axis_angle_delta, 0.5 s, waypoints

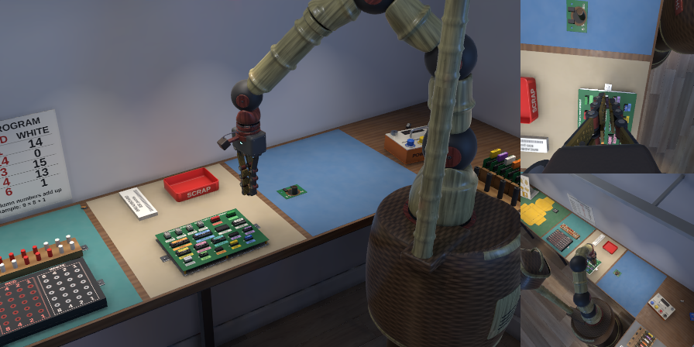R 484 235 134, -1 -2 -100, -99 14 0, 5. Base. Camera -535 1259 990, 60 -63 -49, -73 -69 -1

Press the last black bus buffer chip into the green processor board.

position: -0.7 8.0 -6.0; rotation: 0.08 -0.01 -1.00 7.5; gripper: 0.0
base: 0.0 0.0 0.0
